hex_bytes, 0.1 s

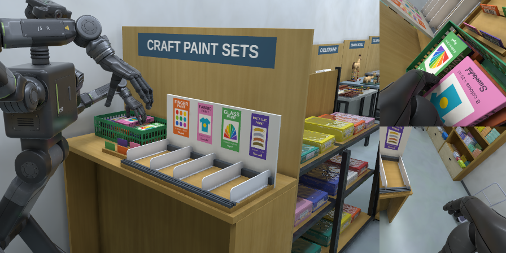R -170 208 1005, 0 100 0, 100 0 -4, 96, tips 15 -12 123, 21 106 124, 4 106 125, -13 107 122, -28 104 102. L -303 507 1980, 10 99 10, -74 1 67, 96, tips 15 10 124, 21 -105 124, 4 -102 125, -12 -101 121, -28 -97 106. Base. Camera 613, 0 26 97, 100 -2 0

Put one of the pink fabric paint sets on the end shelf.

8008008008008008000008008008008008008008008008008008008008008008007F77FB7B38008008001E17FA80F8028008008008008008007FF813808800800800800800800
